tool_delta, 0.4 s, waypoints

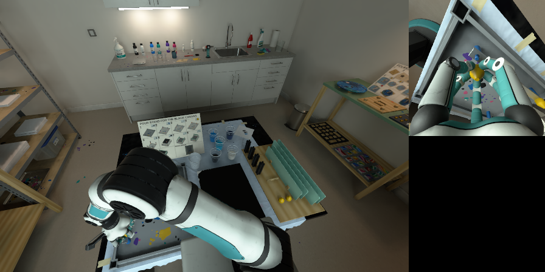R -358 813 204, 0 100 0, 6 0 100, 22, tips 0 -19 146, 19 -6 147, 12 15 146, -11 16 146, -18 -6 146. Base. Camera 914, 0 70 72, 100 0 0

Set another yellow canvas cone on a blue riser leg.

R505493506501501500485t500514493i480510488m488484488r515484486l520503489
